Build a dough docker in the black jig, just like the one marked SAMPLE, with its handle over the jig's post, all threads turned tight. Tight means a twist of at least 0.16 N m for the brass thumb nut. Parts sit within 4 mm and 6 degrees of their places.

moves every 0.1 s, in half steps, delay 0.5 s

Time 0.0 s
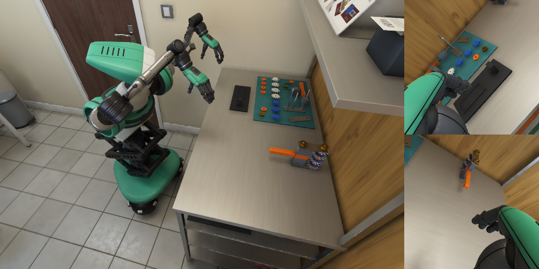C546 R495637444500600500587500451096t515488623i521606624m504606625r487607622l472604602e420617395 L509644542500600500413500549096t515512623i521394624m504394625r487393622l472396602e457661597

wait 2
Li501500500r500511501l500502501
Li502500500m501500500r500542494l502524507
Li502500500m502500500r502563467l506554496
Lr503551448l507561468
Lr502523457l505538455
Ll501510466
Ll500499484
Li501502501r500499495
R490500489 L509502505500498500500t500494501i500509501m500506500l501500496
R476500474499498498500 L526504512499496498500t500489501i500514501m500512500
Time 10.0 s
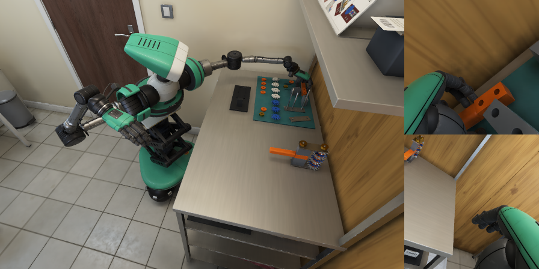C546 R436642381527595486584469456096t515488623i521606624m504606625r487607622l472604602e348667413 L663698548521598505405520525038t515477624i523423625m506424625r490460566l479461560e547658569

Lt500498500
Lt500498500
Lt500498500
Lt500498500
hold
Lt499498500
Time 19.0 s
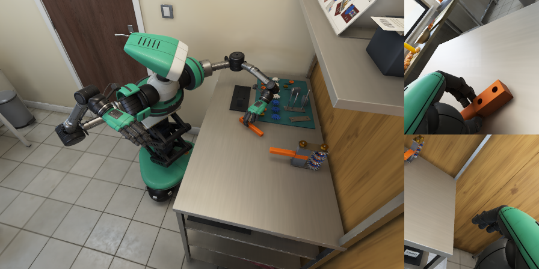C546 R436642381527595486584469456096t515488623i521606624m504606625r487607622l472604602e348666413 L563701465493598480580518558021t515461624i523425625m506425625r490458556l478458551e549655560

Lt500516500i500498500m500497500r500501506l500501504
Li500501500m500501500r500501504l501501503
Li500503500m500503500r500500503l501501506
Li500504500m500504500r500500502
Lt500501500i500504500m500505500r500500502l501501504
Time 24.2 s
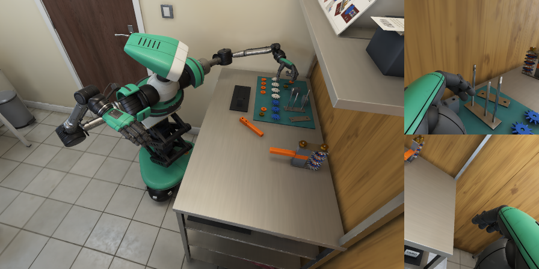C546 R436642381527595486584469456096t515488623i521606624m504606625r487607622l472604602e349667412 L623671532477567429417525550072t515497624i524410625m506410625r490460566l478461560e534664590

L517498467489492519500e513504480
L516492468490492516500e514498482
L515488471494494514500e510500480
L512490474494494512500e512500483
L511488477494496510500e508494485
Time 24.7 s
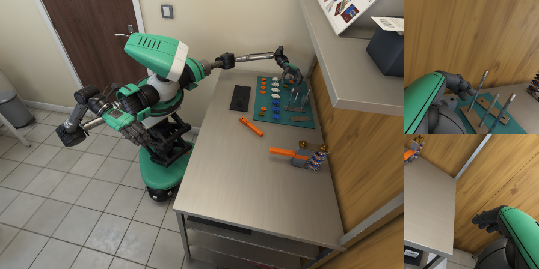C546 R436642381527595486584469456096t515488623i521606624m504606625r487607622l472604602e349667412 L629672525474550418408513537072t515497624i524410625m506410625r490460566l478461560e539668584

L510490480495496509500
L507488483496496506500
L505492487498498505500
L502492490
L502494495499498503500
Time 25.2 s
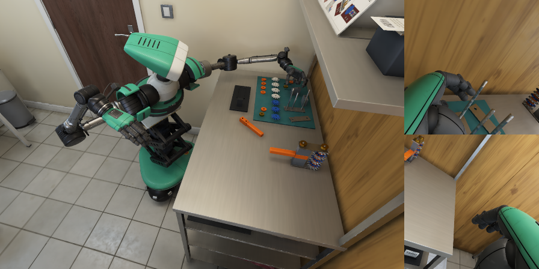C546 R436642381527595486584469456096t515488623i521606624m504606625r487607622l472604602e349667412 L633670517473541413405503531072t515497624i524410625m506410625r490460566l478461560e542667579

hold
L500500500500500500500
hold
hold
L507512492
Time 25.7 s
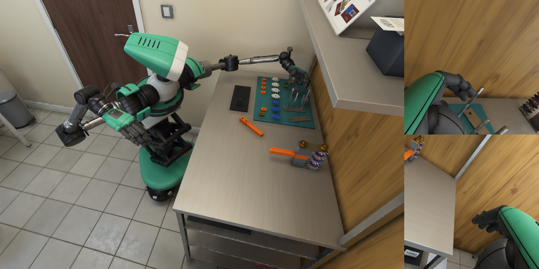C546 R436642381527595486584469456096t515488623i521606624m504606625r487607622l472604602e349667412 L634668514473538411404500529072t515497624i524410625m506410625r490460566l478461560e543667577

L515526481500498500500
L523542469
L526548463500498500500e517510461
L518540460
L508522461498498501500t500496500i500504500m500503500
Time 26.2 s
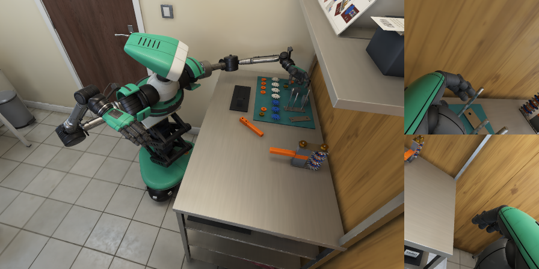C546 R436642381527595486584469456096t515488623i521606624m504606625r487607622l472604602e349667412 L635669513473538411404500529072t515497624i524410625m506410625r490460566l478461560e543667576

L498512463t500494500i500503500m500502500
L494506465t501483500i500509501m500508500r500500498l500500498
L493504468t500497500i500502500m500501500r500500501l501500500
L495504471t500502500m500501500r500500501
L494506474t499505500i500498500l500500501
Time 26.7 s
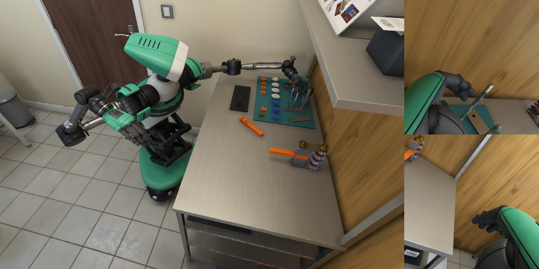C546 R436642381527595486584469456096t515488623i521606624m504606625r487607622l472604602e349667412 L640679504474537411404500528070t515496624i524411625m506410625r490460566l478461560e547670568

L496504478t499504500
Lt500501500
L498498496
hold
Lt500495500i500504500m500505500
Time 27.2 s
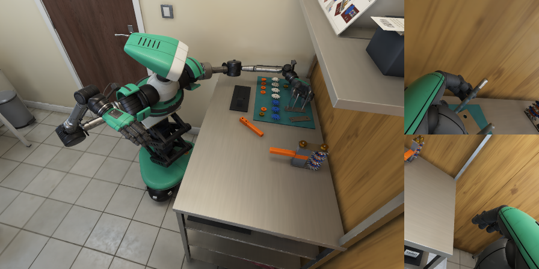C546 R436642381527595486584469456096t515488623i521606624m504606625r487607622l472604602e349667412 L639680496474537411404500528062t515491624i524415625m506414625r490460566l479461560e547671567

Lt500495500
Lt500495500i500504500m500505500
Lt500495500i500505500m500505500
Lt500496500m500505500
Lt500496500i500505500m500505500
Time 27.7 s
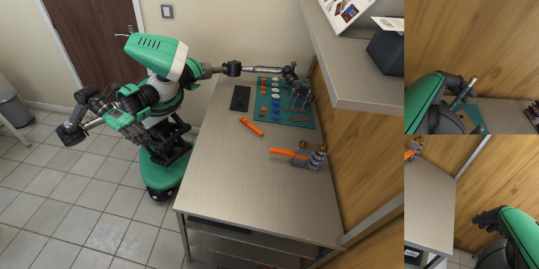C546 R436642381527595486584469456096t515488623i521606624m504606625r487607622l472604602e349667412 L638680494474537411404500528062t515492624i524415626m506415625r490460566l478461560e547671567

Lt500501500i500505500m500505500
Li500506500m500505500
Lt500502500i500506500m500505500
Li500506500m500505500
Li500500499m500505500
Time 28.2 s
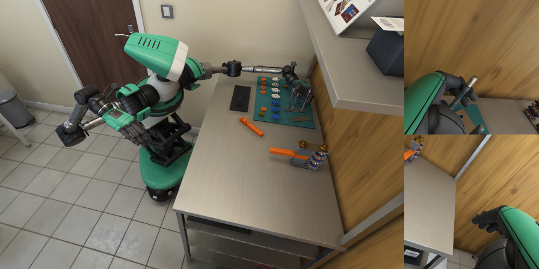C546 R436642381527595486584469456096t515488623i521606624m504606625r487607622l472604602e349667412 L638680494474537411404500528047t515485624i524422626m506424625r490460566l478461560e547671567

Li500499500m500505500
Lm500505500
Lm500505500
Lm500505500
Lm500505500
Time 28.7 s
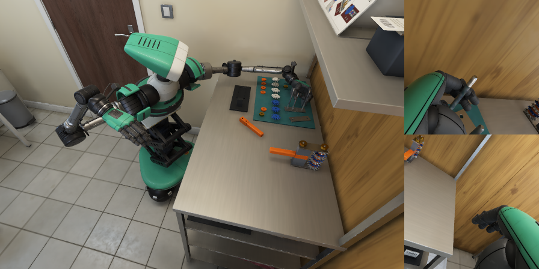C546 R436642381527595486584469456096t515488623i521606624m504606625r487607622l472604602e349667412 L638680494474537411404500528042t515487624i524429626m506431625r490460566l478461560e547671567

Lm500503500
Lt501484498i499507498m500505497r500500499l501500499
Lt502471494i499514496m499510494r500500497l501500497
Lt503462489i498518495m499514492
Lt502468491i499514497m499513494r500500497l501500497
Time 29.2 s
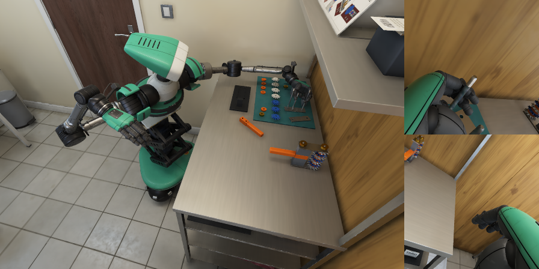C546 R436642381527595486584469456096t515488623i521606624m504606625r487607622l472604602e349667412 L638680494474537411404500528039t515488624i524427626m506439626r490460566l478461560e547671567

Lm499512495r500500497l501500497
Lm499511497r500500497
L500500500t502469491r500500497l500500498
Lr500499497l500500498
hold
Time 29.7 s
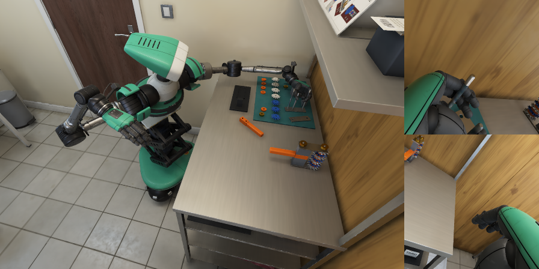C546 R436642381527595486584469456096t515488623i521606624m504606625r487607622l472604602e349667412 L638680494474537411404500528024t516478623i523435623m506444622r490460563l479461557e547671567

L495492498t501469491r500499498l500499498
L488480494
L475460490
L458440482t504469491i498513497r500499499l500499499
L441430475502496499500m500507497
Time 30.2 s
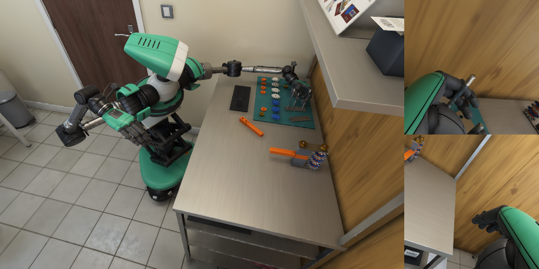C546 R436642381527595486584469456096t515488623i521606624m504606625r487607622l472604602e349667412 L638680494474537411404500528025t516479623i523434624m505444623r490460559l479461553e547671567

L426434467502492499500
L416446460502486499500t507469491r499499499l500499499
L408464456503480501500
L403476456501476502500
L403482456501474502500
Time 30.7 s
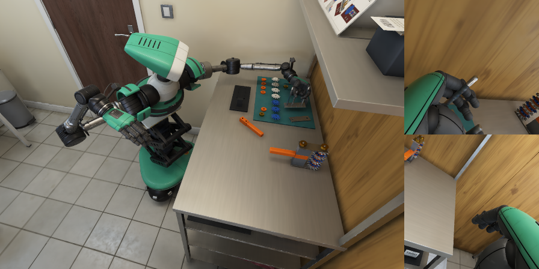C546 R436642381527595486584469456096t515488623i521606624m504606625r487607622l472604602e349667412 L631670490475537411404500527023t511479623i523434623m505446622r490459557l478459552e544668575

L405482455501474502500
L404482453501472502500
L402482454500470500500m500506498r500499500
L402480454500470500500
L402480454500470500500
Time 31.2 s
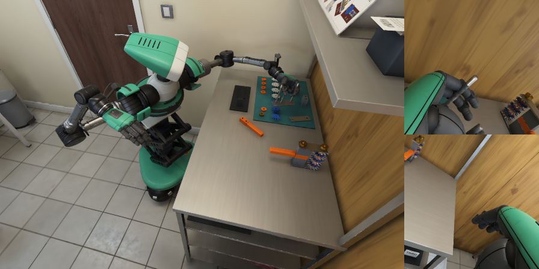C546 R436642381527595486584469456096t515488623i521606624m504606625r487607622l472604602e349667412 L609661479492538408400500508023t513479623i523434623m505446622r490458556l478458551e535663589

L404480453500470500500e547502428
L404482453501470502500e555500407
L407482454503472501500e555496384
L417486458503476501500t507469491e546494380
L436488469501480502500e532492396
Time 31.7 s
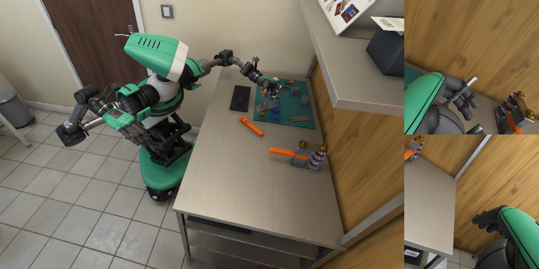C546 R436642381527595486584469456096t515488623i521606624m504606625r487607622l472604602e349667412 L584657466517537409402500482023t513479623i523434623m505446622r490457556l478458551e538663585

L458492478501486502500e519494424
L480496490e508494465
Lm501505498
hold
hold
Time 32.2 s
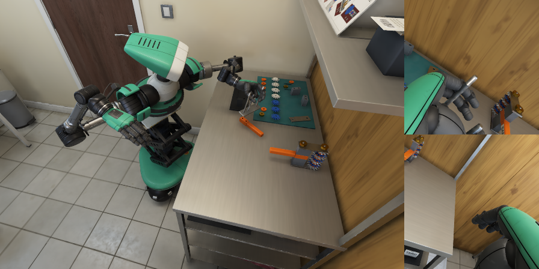C546 R436642380527595486584469456096t515488623i521606624m504606625r487607622l472604602e349667412 L563652455538537415408500460023t514479623i523434623m505446622r490457556l478458551e550663560

hold
R500500500 L500500500
R500500500e496498506 L500500500
R500502500e490490511 L500502500
Re485484519 Le495484507
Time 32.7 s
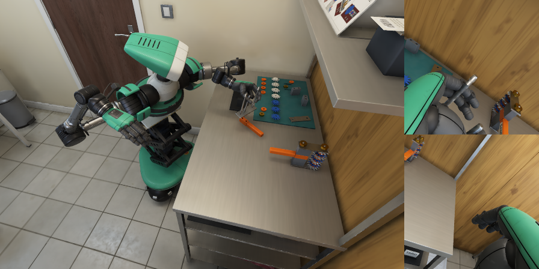C546 R436642381527595486584469456096t515488623i521606624m504606625r487607622l472604602e349667412 L561652454540537416410500457023t514479623i523434623m506446622r490457556l478458551e551662555

Re482478522 Le491478509
Re478474524 Le488472512
Re475468527 Le486466513
Re477470527 Le487470511
R501502502e482472522 L500500500e488474508
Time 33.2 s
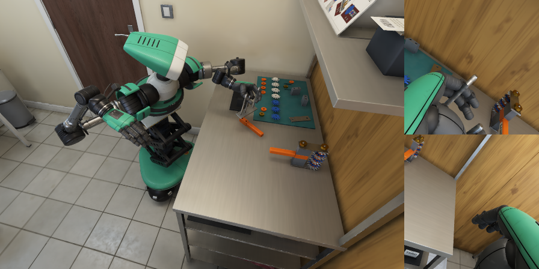C546 R436642380527595486584469456096t515488623i521606624m504606625r487607622l472604602e347665414 L561653454540537416410500457023t514479623i523434623m506446622r490457556l478458551e550660556

Re482470522 Le488470508
R500498500e485474519 L500498500501500502500t506469490m499505499e488468508
R498498501e491484513 L498498501e488468508
R498496501e497492508 L498496501e488470508
Re500500504 L498496501e493480503
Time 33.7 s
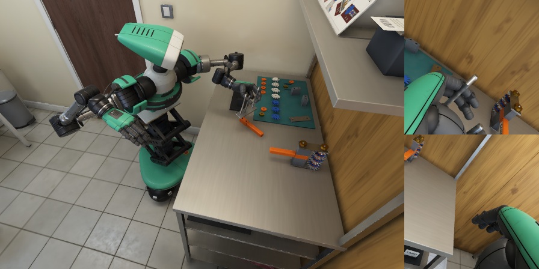C546 R436642381527595486584469456096t515488623i521606624m504606625r487607622l472604602e341658420 L561653454540537416410500457023t514479623i523434623m506446622r490457556l478458551e547653559

Le497492504
hold
hold
hold
hold
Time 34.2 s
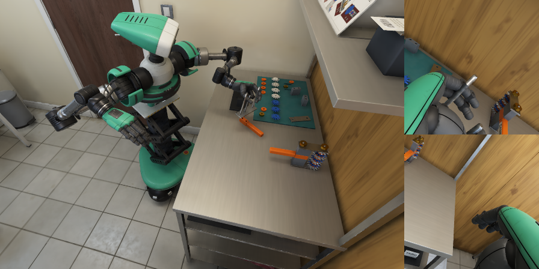C546 R436642381527595485584469456096t515488623i521606624m504606625r487607622l472604602e339653423 L561652454540537416410500457023t514478622i523434623m506445623r490457556l478458551e544646561

B500500501
B499498507
B497494517
B495489529
B493486540
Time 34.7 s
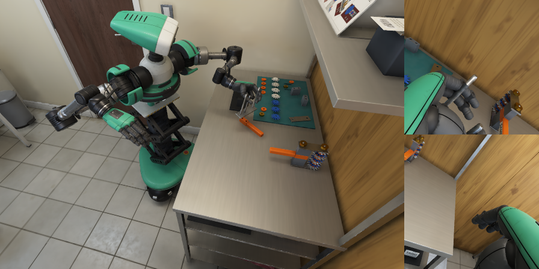C546 R436642381527595486584470456096t515488623i521606624m504606625r487607622l472604602e339654423 L561652454539538416410500457023t514478622i523434623m506445623r490457556l478458551e544646561

B492482551
B491479560
B490476568
B490474574
B489473578
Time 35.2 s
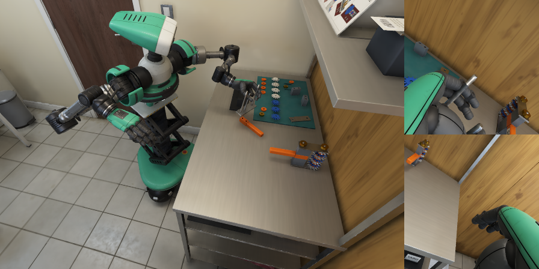C546 R443642380528595488588469463096t515488623i521606624m504606625r487607622l472604602e343654416 L562652463546538419413500451023t514478622i523434623m506445623r490457556l478458551e537646569

B488472580
B488471581
B489471581
B489473578
B489475572
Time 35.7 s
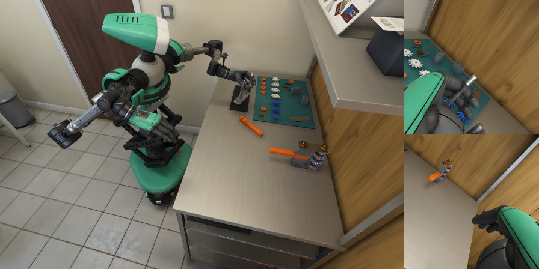C546 R464642384530595495594469485096t515488623i521606624m504606625r487607622l472604602e359654393 L559652493564537433428500431023t514478622i523434623m506445623r490457556l478458551e509646590

B490477566
L498498501500498500500 B492480558
B493483549
B494486538
B495490528
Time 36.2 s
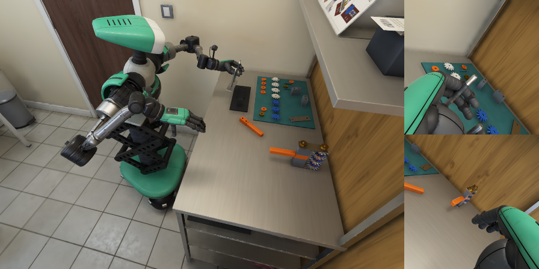C546 R487642393530595504594470513096t515488623i521606624m504606625r487607622l472604602e384654373 L548652525580538454450500413023t514478622i523434623m506445623r490457556l478458551e472646604

B497495516
hold
hold
hold
R499498498502500499500
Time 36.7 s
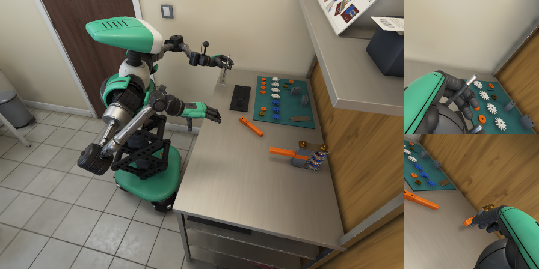C546 R499642402529595509591470528096t515488623i521606624m504606625r487607622l472604602e401654365 L537652542587537469466500406023t514478622i523434623m506445623r490457556l478458551e450646607

hold
hold
hold
L500514500
L502532499
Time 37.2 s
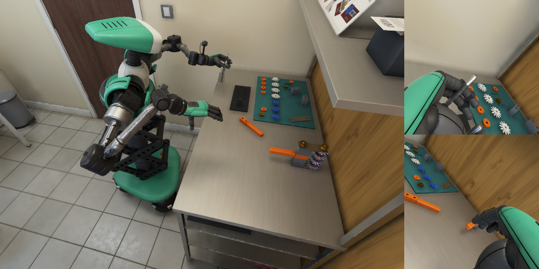C546 R500642403529595509591469529096t515488623i521606624m504606625r487607622l472604602e401654365 L536653543588537470467500406023t514478622i523434623m506445623r490457556l478458551e448646607

L502554499501502502500
L500564500
L498560501
L498544501498500501500
L500522500
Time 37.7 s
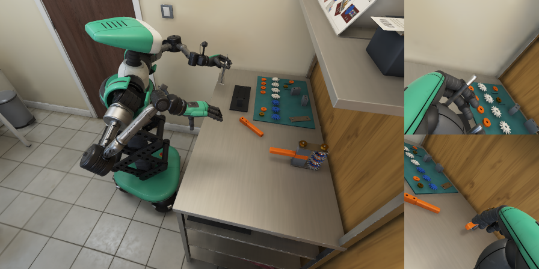C546 R500642403530595510591469529096t515488623i521606624m504606625r487607622l472604602e401654365 L536656543588537470467500406023t514478622i523434623m506445623r490457556l478458551e448647607

L500506500
hold
hold
L513500500499500498500e501512497
L530502499497502495500e504524494
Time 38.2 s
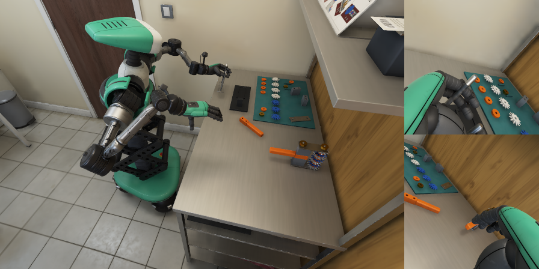C546 R500642403530595510591469529096t515488623i521606624m504606625r487607622l472604602e401654365 L536669543587538469466500406023t514478622i523434623m506445623r490457556l478458551e447652607

L548506499497504493500e506536488
L564508498496506491500e508540485
L572508501495506489500e509546478
L573510500494508487500e511550472
L571510499494508487500e512550470
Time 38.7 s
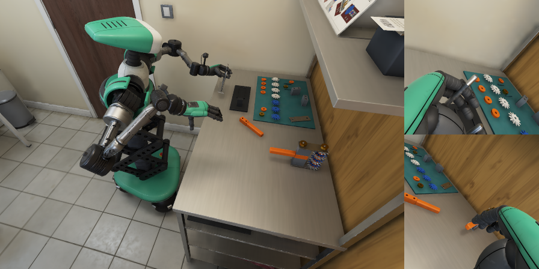C546 R500642403530595510591469529096t515488623i521606624m504606625r487607622l472604602e401654365 L539669543588536468466500406023t514478622i523434623m506445623r490457556l478458551e447655606

L569508500495506489500e512548465
L557506499496504491500e510542466
L540504501497504493500e507532472
L520500499
hold
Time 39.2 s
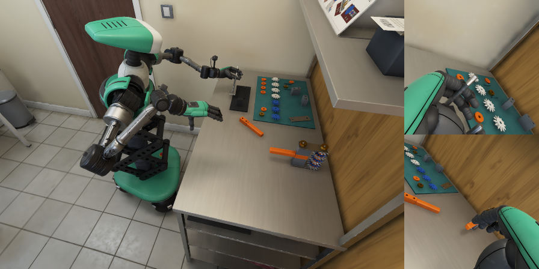C546 R500642403530595510591469529096t515488623i521606624m504606625r487607622l472604602e401654365 L558673543588526461459500409023t514478622i523434623m506445623r490457556l478458551e450667600

hold
hold
hold
hold
hold
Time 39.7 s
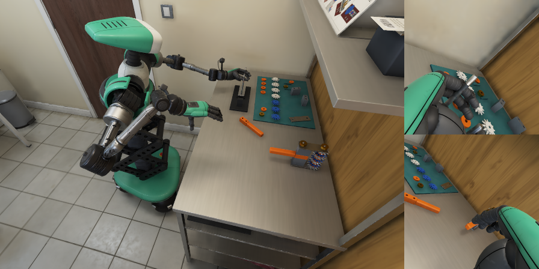C546 R500642403530595510591469529096t515488623i521606624m504606625r487607622l472604602e401654365 L567674543588521458457500410023t514478622i523434623m506445623r490457556l478458551e452674595

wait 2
L498504501497500499500
L499510503496500497500e491520495
L499512503498500496500e489526492
L498510501499500498500e492522493
L498508501e495516494
L498510501e495514494
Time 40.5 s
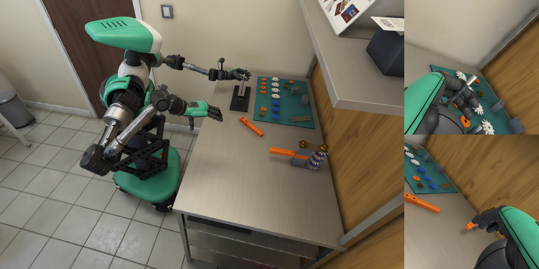C546 R500642403530595510591469529096t515488623i521606624m504606625r487607622l472604602e401654365 L567674542588521458457500410023t514478622i523434623m506445623r490457556l478458551e451674595

hold
hold
L500502500
hold
Lt504477494i499510497m500504498
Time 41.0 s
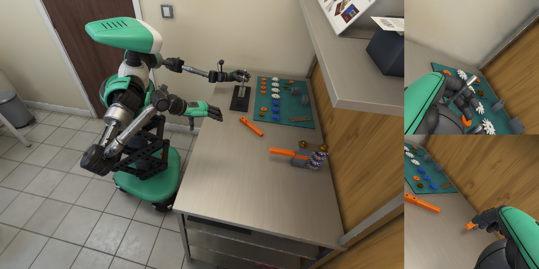C546 R500642403530595510591469529096t515488623i521606624m504606625r487607622l472604602e401654365 L567677543589518457457499410023t515478622i523434623m506445623r490457556l478458551e449679593

Lt501492499i500503500m500501500
Lt500501500i500499500m500499500
Li500498501m500499500
Lt501500500i500498500m500498500
Lt501500500i500498500m500497500
Lt500501500i500497500m500496500
L500500500499500498500t500501500i499497500
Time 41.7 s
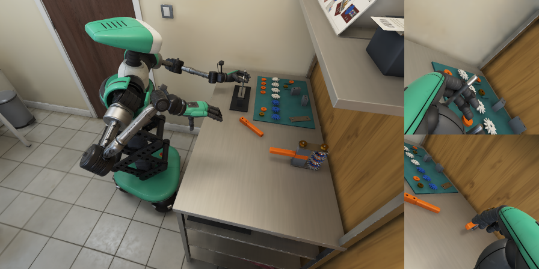C546 R500642403530595510591469529096t515488623i521606624m504606625r487607622l472604602e401654365 L567677543588519457457500410027t514481623i523433623m506444624r490457556l478458551e449680593

Lt500501500m500499500
Li500501500
Lt500502500i501500500m500497500r500500501l500500501
L498494501503498505500t501504501i501497501m500489501r500502503l500501504
L496492502505496511500t501502501i500497501m500486501r500503504l500501503
L499492503505494511500t501505501i500493501m500485501r500502507l501502505
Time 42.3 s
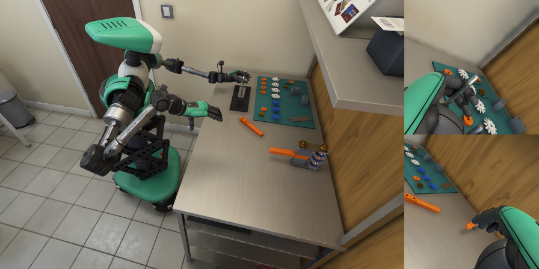C546 R500642403530595510591469529096t515488623i521606624m504606625r487607622l472604602e401654365 L567678543589518457457499410034t514483623i523429624m506440623r490457556l478458551e449680592

L499496503505494511500t500501501i500496501m500492501l500500503
L499498503505494511500t500505501i500492501m500491501r500500504l500500503
L499498503506494513500t500501500i500497500m500496500r500500502l500500502
L499498503506494513500t500505500i500493500m500493500r500500502
L499496503505494511500t500502500
